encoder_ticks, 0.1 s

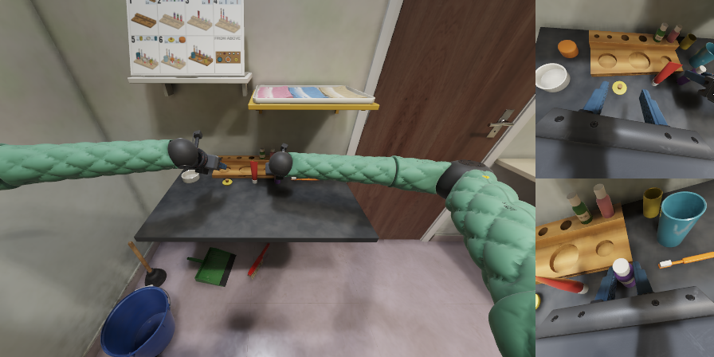R joints 84 35 -92 112 -147 78 84, 849 -45 61, 76 0 -65, 0 -100 0, 29. L joints 101 59 -104 126 46 -55 -113, 775 208 139, 74 -21 -64, -28 -96 0, 55. Torso joints 536. Base. Head 0 34. Camera 151 2 513, 82 0 -57, 0 -100 0
3001,2448,1003,3318,377,2932,3002,29,3194,2721,870,3479,2568,1419,762,55,536,0,0,2048,2048,2440

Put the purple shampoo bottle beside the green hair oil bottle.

3008,2448,1006,3319,387,2935,2999,20,3194,2721,870,3479,2567,1419,763,55,537,0,0,2048,2049,2440
